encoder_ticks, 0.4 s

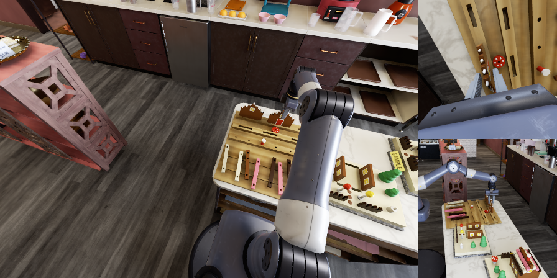R joints -3 69 34 0 76 90, 710 37 116, 0 0 -100, -100 -5 0, 28. Torso joints 537. Base. Camera 9 180 751, 53 21 -82, 37 -93 0
2011,2837,2438,2048,2918,3074,28,537,0,0,2048

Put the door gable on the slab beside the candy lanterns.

2011,2855,2441,2047,2897,3074,8,537,0,0,2048
